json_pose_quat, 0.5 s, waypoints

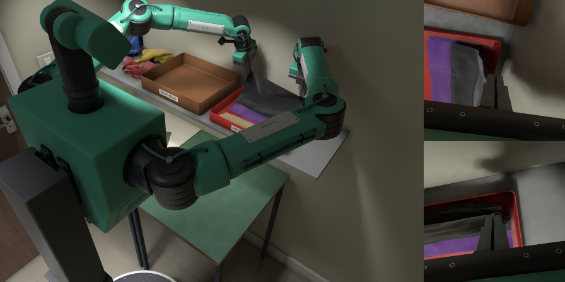R 806 -250 1301, 26 1 -97, 0 -100 -1, 2. L 805 -1 1309, 34 -8 -94, 94 3 34, 2. Base. Camera -263 -590 1960, 61 44 -66, 60 -80 3
{"right": {"position": [0.806, -0.250, 1.301], "rotation": [0.004, -0.991, 0.002, -0.131], "gripper": 0.002}, "left": {"position": [0.805, -0.001, 1.309], "rotation": [0.152, 0.690, 0.702, 0.092], "gripper": 0.002}, "base": [0.000, 0.000, 0.000]}

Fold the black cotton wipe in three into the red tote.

{"right": {"position": [0.821, -0.250, 1.272], "rotation": [0.002, -0.991, 0.002, -0.136], "gripper": 0.000}, "left": {"position": [0.819, -0.001, 1.280], "rotation": [0.176, 0.684, 0.698, 0.119], "gripper": 0.000}}
